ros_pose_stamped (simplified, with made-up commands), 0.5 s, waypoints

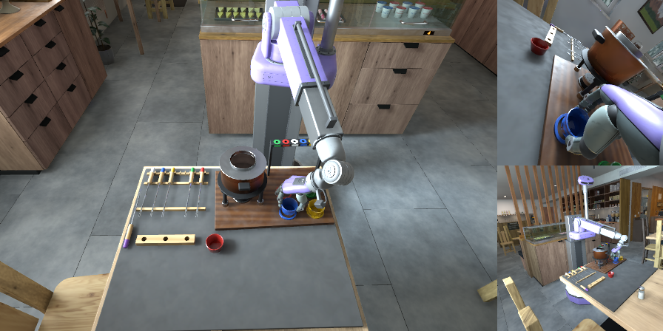R 611 105 76, 1 0 -100, -26 -97 -1, 44, tips 15 15 122, 24 74 123, 6 75 123, -8 28 64, -17 31 57. Base. Camera 1182 55 841, -68 -11 -72, -19 98 3
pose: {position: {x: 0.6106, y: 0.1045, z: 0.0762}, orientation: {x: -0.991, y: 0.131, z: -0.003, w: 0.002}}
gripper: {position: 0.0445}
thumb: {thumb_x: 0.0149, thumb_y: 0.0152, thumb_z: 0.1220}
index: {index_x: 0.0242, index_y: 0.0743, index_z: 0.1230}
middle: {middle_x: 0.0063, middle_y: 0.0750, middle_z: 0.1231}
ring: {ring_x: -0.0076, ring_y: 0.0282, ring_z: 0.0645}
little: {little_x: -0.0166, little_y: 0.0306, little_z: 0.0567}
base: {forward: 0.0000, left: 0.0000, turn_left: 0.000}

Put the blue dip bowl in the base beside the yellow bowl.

pose: {position: {x: 0.6099, y: 0.1043, z: 0.0722}, orientation: {x: -0.991, y: 0.132, z: -0.002, w: 0.003}}
gripper: {position: 0.0301}
thumb: {thumb_x: 0.0163, thumb_y: 0.0336, thumb_z: 0.1181}
index: {index_x: 0.0228, index_y: 0.0655, index_z: 0.1218}
middle: {middle_x: 0.0060, middle_y: 0.0649, middle_z: 0.1198}
ring: {ring_x: -0.0078, ring_y: 0.0283, ring_z: 0.0627}
little: {little_x: -0.0165, little_y: 0.0309, little_z: 0.0582}
base: {forward: -0.0003, left: 0.0006, turn_left: 0.000}
